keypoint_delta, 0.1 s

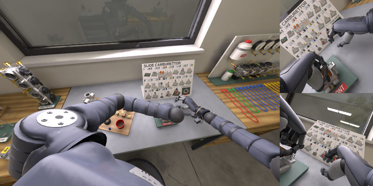R 288 585 420, -52 72 47, -24 -64 73, 23, tips 15 28 124, 23 65 125, 6 66 125, -10 41 66, -22 39 59. L 195 586 329, 2 100 5, -7 5 -100, 0, tips 17 -40 104, 20 -50 106, 7 -45 63, -10 -43 56, -22 -42 51. Base. Head 32 48. Camera 632, 0 74 67, 100 0 0

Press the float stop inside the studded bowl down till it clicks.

R501500501498497503500503497t500500500i500499500m500499500r500500500l500500500 L499496500498500500498500500t501494498i500505498m500500500r500500501l500500500 B500500500
